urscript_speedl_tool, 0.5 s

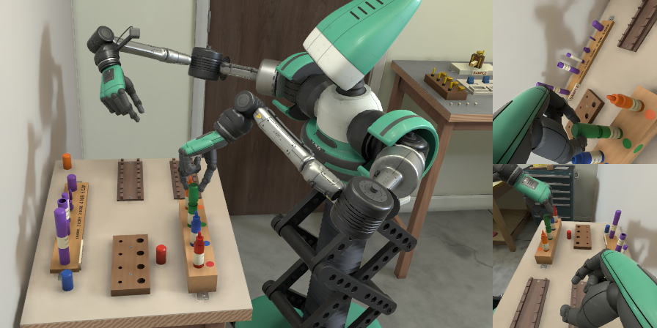R -230 657 1321, 57 82 -4, -7 0 -100, 21, tips 15 22 124, 15 72 126, 7 43 74, -10 40 66, -22 39 60. L -59 691 1046, -4 94 -34, 100 2 -6, 9, tips 15 -30 124, 16 -62 125, 6 -45 63, -11 -43 56, -22 -42 51. Base. Camera 843, 5 51 86, 100 -9 0

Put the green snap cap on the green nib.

speedl(in_tool([0.000, 0.000, 0.000, 0.00, 0.00, 0.00]), a=5) # right
rq_move(200) # right
set_thumb([0.000, 0.000, 0.000]) # right
set_index([0.000, 0.000, 0.000]) # right
set_middle([0.000, 0.000, 0.000]) # right
set_ring([0.000, 0.000, 0.000]) # right
set_little([0.000, 0.000, 0.000]) # right
speedl(in_tool([0.007, 0.002, 0.013, 0.02, -0.01, -0.01]), a=5) # left
rq_move(255) # left
set_thumb([-0.003, 0.016, 0.005]) # left
set_index([-0.002, -0.017, 0.004]) # left
set_middle([0.000, 0.000, 0.000]) # left
set_ring([0.000, 0.000, 0.000]) # left
set_little([0.000, 0.000, 0.000]) # left
set_base([0.000, 0.000, 0.000])
